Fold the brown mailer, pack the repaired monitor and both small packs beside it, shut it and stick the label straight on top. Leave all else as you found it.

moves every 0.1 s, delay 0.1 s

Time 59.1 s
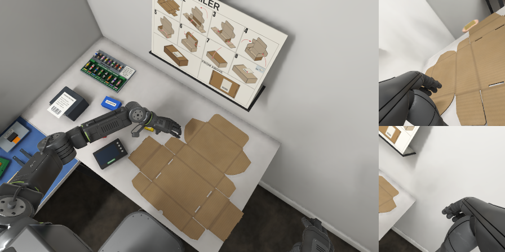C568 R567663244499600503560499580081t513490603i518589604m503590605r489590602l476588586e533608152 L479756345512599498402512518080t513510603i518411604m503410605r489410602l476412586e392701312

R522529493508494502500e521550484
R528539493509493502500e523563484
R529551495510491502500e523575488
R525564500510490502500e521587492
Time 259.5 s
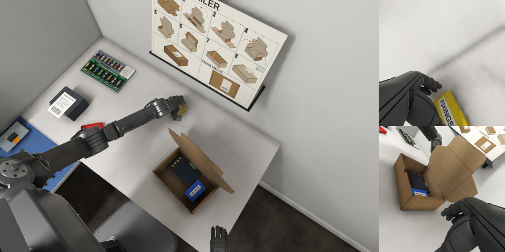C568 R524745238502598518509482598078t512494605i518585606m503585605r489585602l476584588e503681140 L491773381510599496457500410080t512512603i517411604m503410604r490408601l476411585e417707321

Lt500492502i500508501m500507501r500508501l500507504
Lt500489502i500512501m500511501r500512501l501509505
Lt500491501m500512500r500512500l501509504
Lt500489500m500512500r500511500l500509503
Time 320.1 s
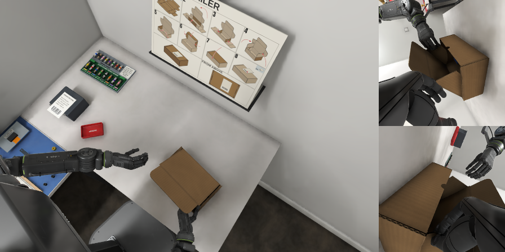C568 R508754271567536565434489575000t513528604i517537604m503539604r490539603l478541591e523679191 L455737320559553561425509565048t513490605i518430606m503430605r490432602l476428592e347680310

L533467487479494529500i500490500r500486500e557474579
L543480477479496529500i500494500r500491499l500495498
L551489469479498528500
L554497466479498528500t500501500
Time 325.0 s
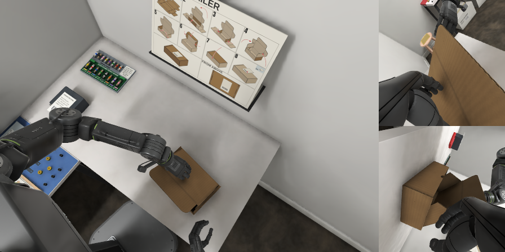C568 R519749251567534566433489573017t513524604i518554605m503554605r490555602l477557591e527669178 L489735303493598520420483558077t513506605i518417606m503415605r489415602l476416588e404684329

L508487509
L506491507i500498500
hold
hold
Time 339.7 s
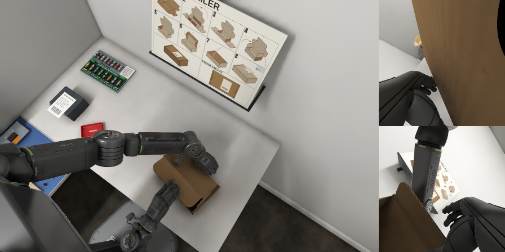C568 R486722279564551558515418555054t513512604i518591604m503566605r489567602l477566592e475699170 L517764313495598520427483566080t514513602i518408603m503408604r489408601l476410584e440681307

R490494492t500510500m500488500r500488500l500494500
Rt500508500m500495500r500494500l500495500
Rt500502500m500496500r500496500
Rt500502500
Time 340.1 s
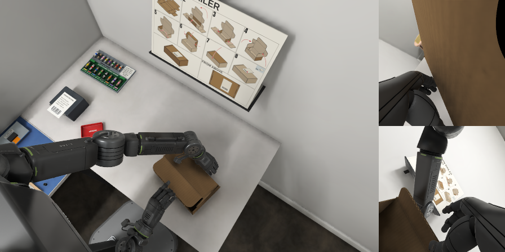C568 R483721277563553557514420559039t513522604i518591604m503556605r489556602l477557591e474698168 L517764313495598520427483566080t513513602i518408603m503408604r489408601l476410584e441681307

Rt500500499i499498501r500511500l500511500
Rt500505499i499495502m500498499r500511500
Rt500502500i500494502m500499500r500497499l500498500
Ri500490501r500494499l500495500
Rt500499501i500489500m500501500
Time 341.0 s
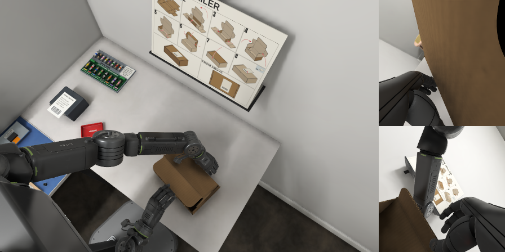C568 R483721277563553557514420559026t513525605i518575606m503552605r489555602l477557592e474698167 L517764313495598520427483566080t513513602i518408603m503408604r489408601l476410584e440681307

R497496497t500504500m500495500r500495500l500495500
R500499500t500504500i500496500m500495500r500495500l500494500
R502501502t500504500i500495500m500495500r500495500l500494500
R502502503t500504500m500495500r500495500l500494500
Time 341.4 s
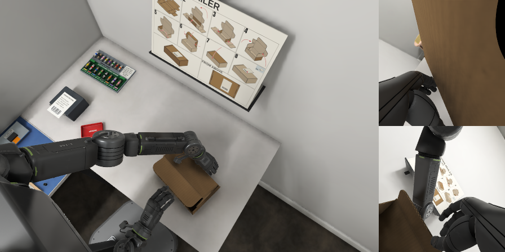C568 R483720276562554557514421560016t513529605i517570605m503546605r489549602l477551592e474698166 L517764313495598520427483566080t513513602i518408603m503408604r489408601l476410584e440681307

R501501502t500504500i500495500m500496500r500495500l500494500
Rt500505500i500495500r500495500
Rt500505500i500495500
Ri500495500
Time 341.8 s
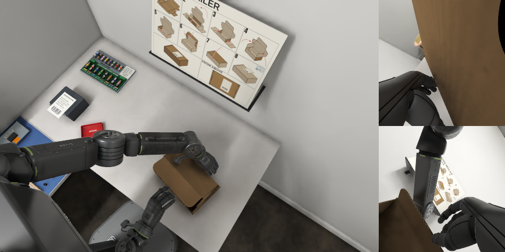C568 R483720277562554557514421560006t513534605i517564605m503542605r489543602l477544592e474698167 L517764313495598520427483566080t513513602i518408603m503408604r489408601l476410584e440681307

Ri500494500
R500500500i500494500
R501501502i500494500
R503503503i500494500
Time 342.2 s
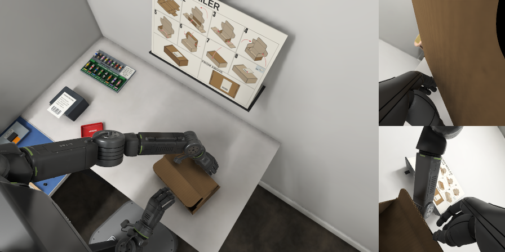C568 R483721277562554557514421560001t513536605i517557606m503542606r489542602l477544592e474698167 L517764313495598520427483566080t513513602i518408603m503408604r489408601l476410584e440681307

Ri500494500
Ri500494500
R500500500i500494500
Ri500494500
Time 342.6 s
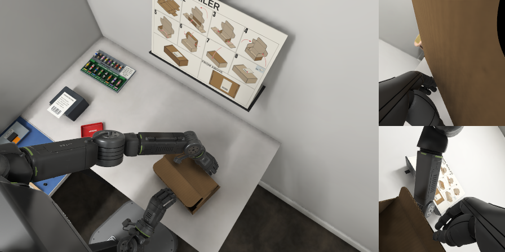C568 R484721278562554557514421560000t513536605i517550606m503542606r489542602l477544592e475698168 L517764313495598520427483566080t513513602i518408603m503408604r489408601l476410584e440681307

Ri500494500
R499500500t500502499
Rt500507497i500496498m500498499
Rt500506498
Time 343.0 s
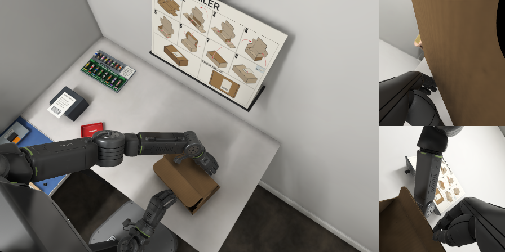C568 R485721278562554557514421560000t513536605i517545606m503542606r489542602l477544592e475698168 L517764313495598520427483566080t513513602i518408603m503408604r489408601l476410584e440681307

Rt500504499i500499499m500499499
Rt500505499i500498499m500499499
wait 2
R500501501
R502503502
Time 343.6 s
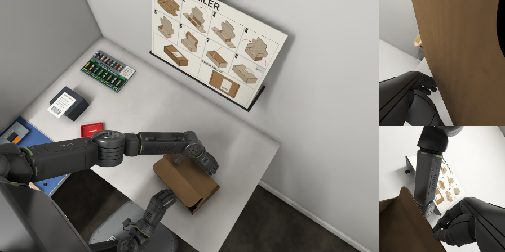C568 R485721278562554557514421560000t513538605i518546606m503542605r489542602l477544592e475698168 L517764313495598520427483566080t513513602i518408603m503408604r489408601l476410584e440681307

R501508502502500499500
R499514500504500497500
R498520499505500494500
R498524499507500492500
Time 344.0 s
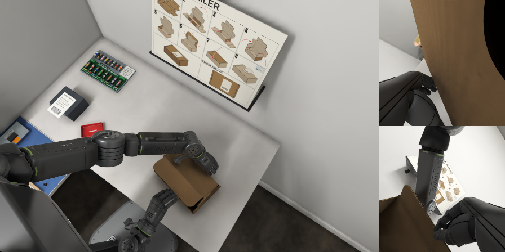C568 R485724278563551558512419558000t513538605i518546606m503542605r489542602l477544592e476699170 L517764313495598520427483566080t513513602i518408603m503408604r489408601l476410584e441681307

R499527500507500492500
R500529501507500492500
R502530503506500494500
R505529505504500496500
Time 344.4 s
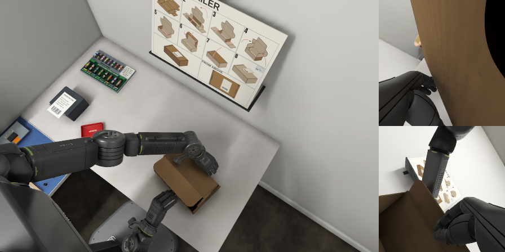C568 R485733279567541562505414551000t513538605i518546606m503542605r489542602l477544592e476701176 L517764313495598520427483566080t513513602i518408603m503408604r489408601l476410584e440681307

R505522505
hold
hold
R499501500
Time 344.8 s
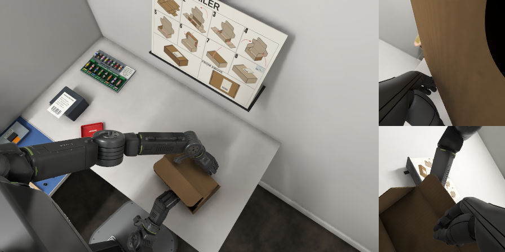C568 R487740280568537563503413549000t513538605i518546606m503542605r489542602l477544592e477703180 L517764313495598520427483566080t513513602i518408603m503408604r489408601l476410584e440681307

hold
hold
hold
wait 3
R489499490495499505500
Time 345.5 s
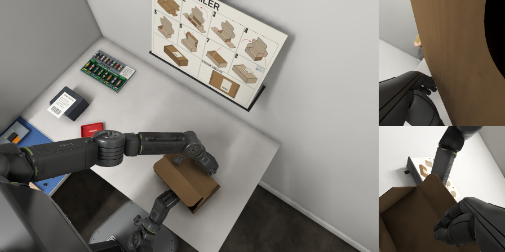C568 R487740280568538563503413549000t513538605i518546606m503542605r489542602l477544592e476703181 L517764313495598520427483566080t513513602i518408603m503408604r489408601l476410584e440681307

R479498482491499512500
R473496483492499523500
R472495490496499532500
R473494498501500539500
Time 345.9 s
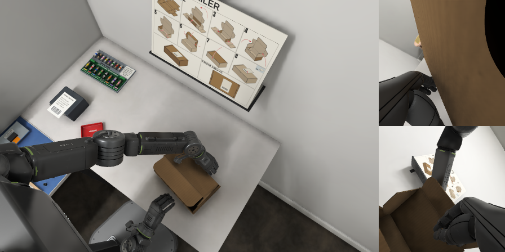C568 R480740276558556560520419556000t513538605i518546606m503542605r489542602l477544592e473701173 L517764313495598520427483566080t513513602i518408603m503408604r489408601l476410584e440681307

R475492502503500542500
R478488504504501543500
R480485505504500543500
R484482506504500543500
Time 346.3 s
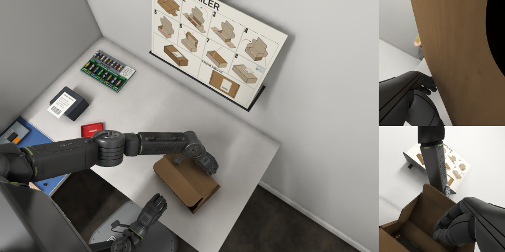C568 R472737277527574562556436552000t513538605i518546606m503542605r489542602l477544592e469699168 L517764313495598520427483566080t513513602i518408603m503408604r489408601l476410584e441681307

R487480506504500543500
R491478507504501543500
R494477506504501543500
R497477506504501543500
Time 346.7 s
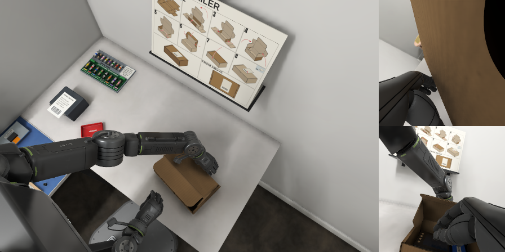C568 R467731279490575566580467549000t513538605i518546606m503542605r489542602l477544592e470698166 L517764313495598520427483566080t513513602i518408603m503408604r489408601l476410584e441681307

R500476506504500543500e529496500
R502477505504500543500e535495501
R505476505504500543500e539493502
R507477504504501543500e540491502
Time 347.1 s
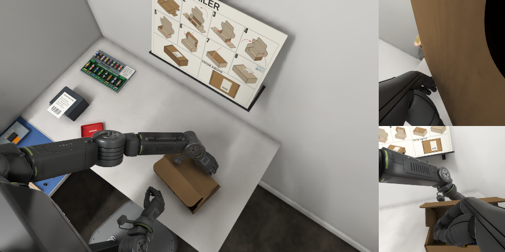C568 R467723281458558570587506548000t513538605i518546606m503542605r489542602l477544592e480696165 L517764313495598520427483566080t513513602i518408603m503408604r489408601l476410584e441681307

R508477504504501543500
R511479503504501543500
R513479503504500543500
R515481503503500543500
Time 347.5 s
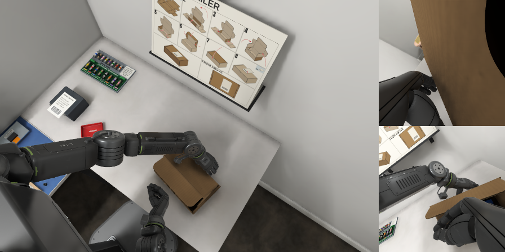C568 R470715283437528572576543549000t513538605i518546606m503542605r489542602l477544592e492692165 L517764313495598520427483566080t513513602i518408603m503408604r489408601l476410584e440681307

R516483503503500541500
R513488502502501530500
hold
hold
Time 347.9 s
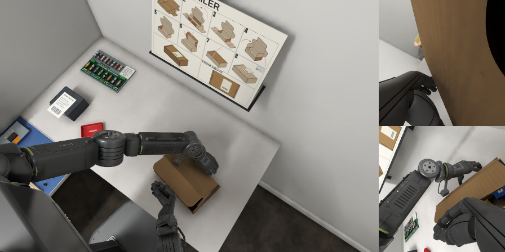C568 R474710283432502573556566550000t513538605i518546606m503542605r489542602l477544592e503687166 L517764313495598520427483566080t513513602i518408603m503408604r489408601l476410584e440681307

hold
hold
hold
hold
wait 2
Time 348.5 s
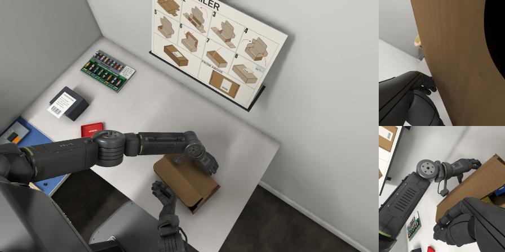C568 R474710283432500573555567550000t513538605i518546606m503542605r489542602l477544592e503687166 L517764313495598520427483566080t513513602i518408603m503408604r489408601l476410584e440681307

hold
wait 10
R499504506497505497500
R500508512494510494500
R501512517491514491500e459527513
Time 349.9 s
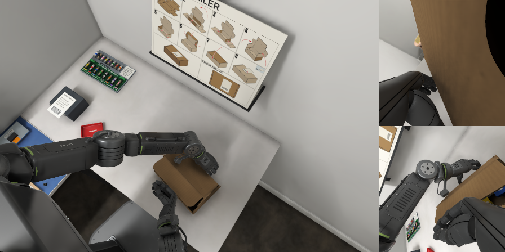C568 R475711285435504576558567547000t513538605i518546606m503542605r489542602l477544592e499690167 L517764313495598520427483566080t513513602i518408603m503408604r489408601l476410584e440681307

R503513517490515491500e458526516
R503514513493512493500e469519514
R503515508496507496500e481512509
R500518503499503498500e488506503
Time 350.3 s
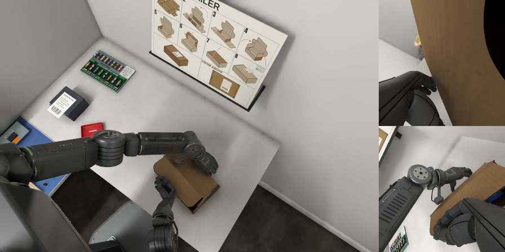C568 R476716290446515583569565533000t513538605i518546606m503542605r489542602l477544592e488697171 L517764313495598520427483566080t513513602i518408603m503408604r489408601l476410584e440681307

R498522499501501498500e490503500
R497527498502500497500
R498530499503500496500t500503499
R501531501504500495500
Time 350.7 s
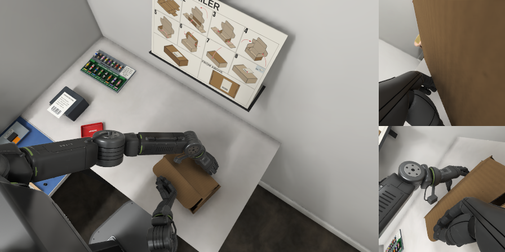C568 R476724290447516584571563533000t513538605i518546606m503541605r489542602l477544592e485698171 L517764313495598520427483566080t512513602i518408603m503408604r489408601l476410584e441681307

R504530504506500494500 Li500500499
R506530506507500493500 Li500500499
R507528507507500492500 Lt502500500i501500499
R505520505505500494500 Li501499498
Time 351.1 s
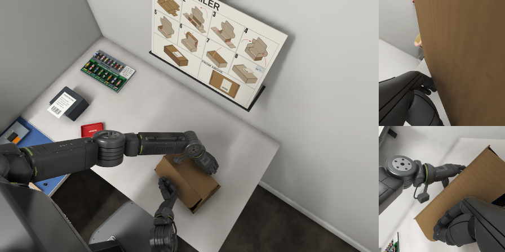C568 R478733291449514585575555537000t513537605i518546605m503540605r489542602l477544592e480699173 L517764313495598520427483566080t511513602i517411604m503408604r489408601l476410584e441681307

R502511502503500496500 Li501497497
Lt502500500i501496497
Lt503501500i501496497
R500500500
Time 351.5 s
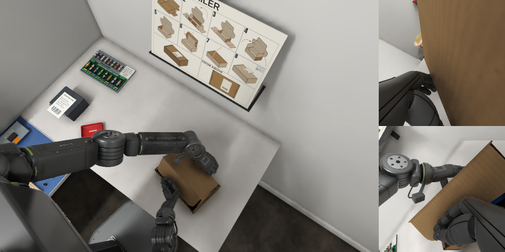C568 R478736292449513585577551538000t513537605i518546605m503540605r489542602l477544592e479700174 L517764313495598520427483566080t512513602i517407601m503408604r489408601l476410584e441681307

Lt501497501i501497498
Lt501492502i500500501m500502500
Lt501487503i500503502m500503500
Lt501486503i500505503m500504501
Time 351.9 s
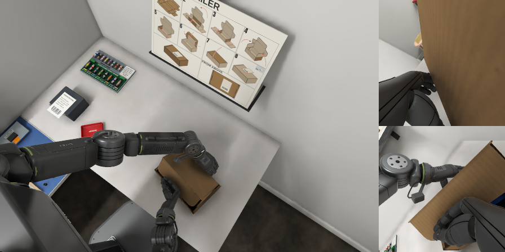C568 R478737292449513585577551538000t513537605i518546605m503540605r489542602l477544592e479700174 L517764313495598520427483566080t511507603i517406601m503410604r489408601l476410584e441681307

hold
Lt501496501m500501500
Lt501503500i500504503m500499500
Lt501507499i500503502m500498500
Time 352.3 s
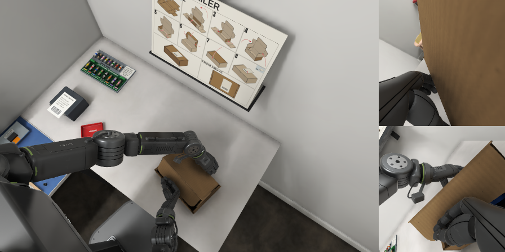C568 R478737292449513585577551538000t513537605i518546605m503540605r489542602l477544592e479700174 L517764313495598520427483566076t511499605i517409603m503412605r489408601l476410584e441681307

Lt501508499i501502501m500497500
Lt502507498i501500500m500498499
Lt502506498m500498499
hold
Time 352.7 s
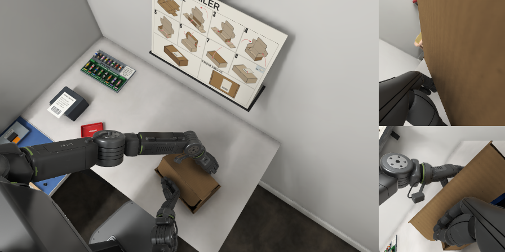C568 R478737292449513585577551538000t513537605i518546605m503540605r489542602l477544592e479700174 L517764313495598520427483566080t512507604i517413605m503409604r489408601l476410584e441681307

Lt501504499i501497499
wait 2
Li501498499
R500499501501500500500 Lt502501500
R503504504507500493500
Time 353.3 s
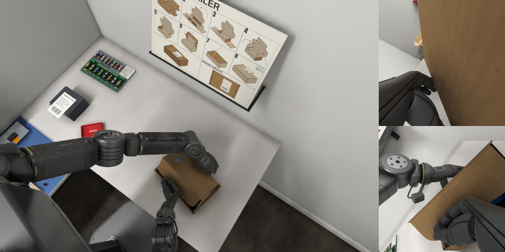C568 R478737292449513585577551538000t513537605i518546605m503541605r489542602l477544592e479700174 L517764313495598520427483566080t511511603i517411604m503409604r489408601l476410584e441681307

R506511507515500485500
R508515509521500478500
R508515510523500475500
R506512507519500480500
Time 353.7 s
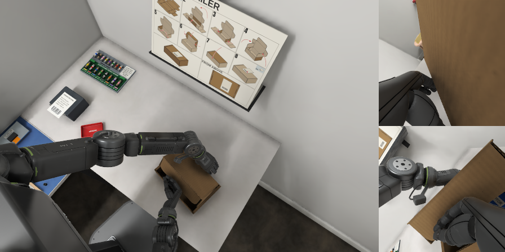C568 R481740294451508587584531544000t513537605i518546605m503540605r489542602l477544592e470703179 L517764313495598520427483566080t511512603i517412605m503409604r489408601l476410584e441681307

hold
R495496496499500502500
R486485488486500515500
R481472483477500524500
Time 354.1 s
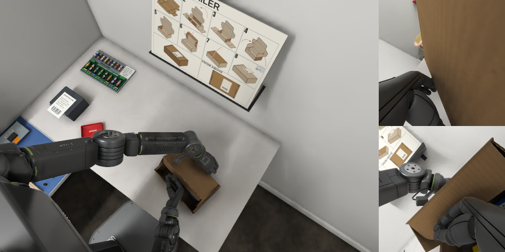C568 R481741295452505588587518547000t513537605i518546605m503541605r489542602l477544592e467703180 L517764313495598520427483566080t511512603i517412605m503409604r489408601l476410584e441681307

R480462482474500528500
R480454480476500526500t500504498e544483471
R481451479480499520500 Lt501500500
R490459480484495504500t500498500i500502500m500505501r500506501l499505501
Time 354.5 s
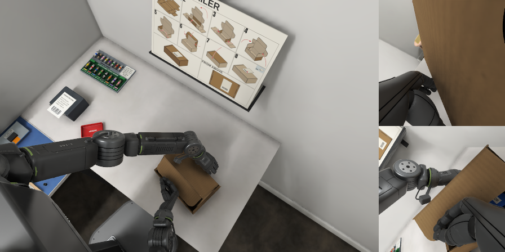C568 R476730290450513586577552537000t513538604i518546606m503542605r489542602l477544592e479698169 L517764313495598520427483566080t512512603i517412605m503409604r489408601l476410584e441681307

R501472483486491486500t500483502i500513501m500518502r499519502l498515502
R510483487487486472500t500473501i500522501m499526502r500528501l499526501
R516490490488484465500t500473500i499519500m501524500r500521499
R518492493488483463500t500481499i500516499r501511499l501514498
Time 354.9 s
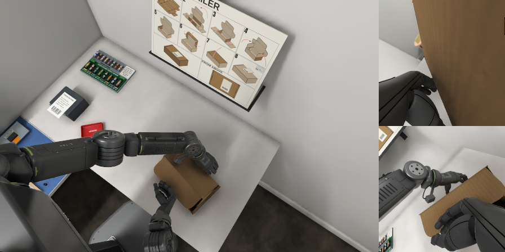C568 R476721284446534577581547536029t513520606i518561607m502561607r489563604l475563594e490694168 L517764313495598520427483566080t512512603i518413605m503409604r489408601l476410584e440681307

R517493495488483462500m501508498r501507499l502507498
R516494498488483462500t500496499l501505498e532491516
R515495500489484462500e529493519 Lt500501499i500496498m500499500
R514496502489484462500
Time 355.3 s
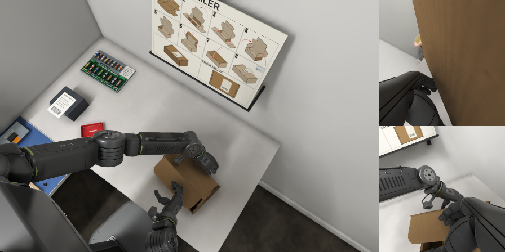C568 R483720282454566560586517548053t513507605i518573606m504573605r490572603l477574592e501691172 L517764313495598520427483566080t512512603i518413605m503409604r489408601l476410584e440681307

R513496504489484462500
R512497506488483461500
R510498508488483461500
R509500509488483462500
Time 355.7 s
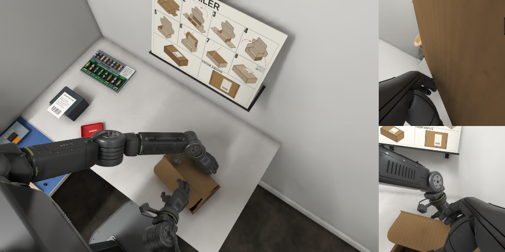C568 R488720283478587543577488563054t513506604i518573606m504573605r490573602l476575591e507691179 L517764313495598520427483566080t512513602i517412605m503408604r489408601l476410584e440681307

R508501510488484462500e511500528
R507502510488484462500
R506503510489484462500
R504503507492488471500
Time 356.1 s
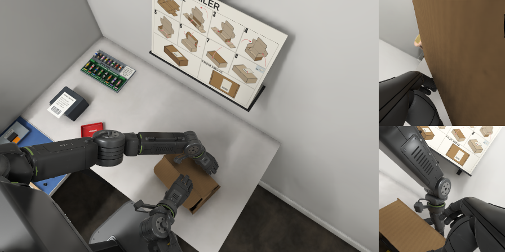C568 R492721286511595529554469578054t513506604i518573606m504573605r490573602l476575591e510691188 L517764313495598520427483566080t512513602i517412605m503408604r489408601l476410584e440681307

R501501504495493483500
R500500501
hold
hold
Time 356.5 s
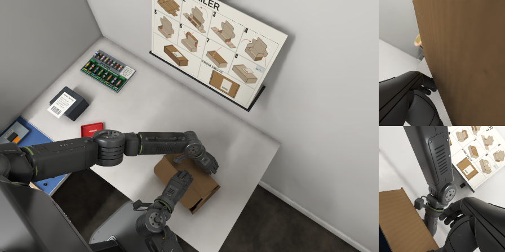C568 R494722287528593525541465584054t513506604i518573606m504573605r490573602l476575591e510691190 L517764313495598520427483566080t512513602i517412604m503408604r489408601l476410584e440681307

hold
R498511499t500499500i500501500m500501500r500501500
R497522498t500497500i500502500m500502500r500502500l500502500
R496531497502500498500t500496500i500504500m500504500r500504500l500504499
R495533497504500496500t500498500i500502500m500502500r500502500l501500500e490506495
